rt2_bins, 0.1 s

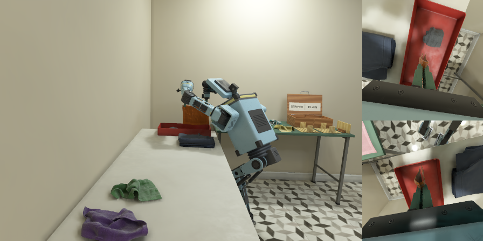R 417 32 279, -1 0 -100, -67 75 0, 3. L 570 167 279, 7 9 -99, 67 -74 -2, 4. Base. Camera -1058 1995 597, 66 -73 -19, -73 -68 3

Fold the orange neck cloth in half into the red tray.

0 128 128 128 128 128 128 255 128 128 128 128 128 128 240 128 124 126
